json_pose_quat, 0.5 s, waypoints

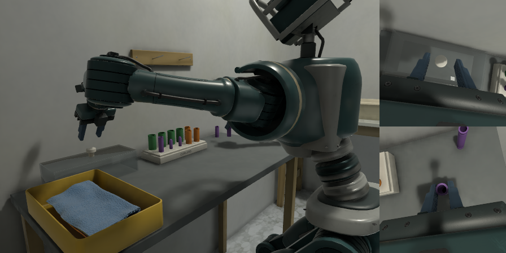R 495 -298 88, 56 0 -83, 2 -100 1, 21. L 581 375 157, 57 1 -82, 1 -100 0, 50. Base. Camera -237 741 345, 68 -70 -20, -72 -69 -2
{"right": {"position": [0.495, -0.298, 0.088], "rotation": [0.004, 0.955, 0.013, 0.295], "gripper": 0.021}, "left": {"position": [0.581, 0.375, 0.157], "rotation": [0.002, -0.954, -0.007, -0.299], "gripper": 0.050}, "base": [0.000, 0.000, 0.000]}

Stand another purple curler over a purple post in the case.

{"right": {"position": [0.500, -0.272, 0.157], "rotation": [0.004, 0.956, 0.014, 0.295], "gripper": 0.017}}
